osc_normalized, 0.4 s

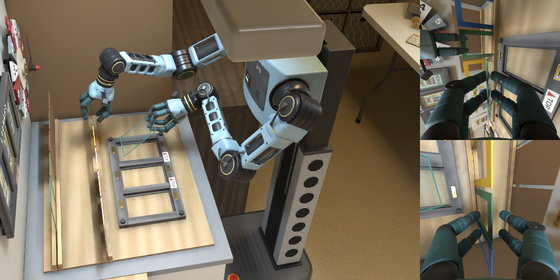R 624 -177 162, 37 0 -93, 93 0 37, 30, tips 19 -23 131, 19 23 131, -19 23 131, -19 -23 131. L 434 -114 146, 88 0 -47, -47 1 -88, 0, tips 19 7 129, 19 -8 129, -19 -7 129, -19 8 129. Base. Camera 628 1214 1233, -22 -72 -65, -97 24 6

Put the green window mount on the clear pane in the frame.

[0.004, -0.002, -0.009, 0.000, 0.000, 0.000, 0.46, 0.000, 0.000, 0.000, 0.000, 0.000, 0.000, 0.000, 0.000, 0.000, 0.000, 0.000, 0.000, -0.009, -0.012, 0.001, -0.005, -0.009, 0.011, 1.00, 0.000, 0.000, 0.000, 0.000, 0.000, 0.000, 0.000, 0.000, 0.000, 0.000, 0.000, 0.000, 0.000, 0.000, 0.000]
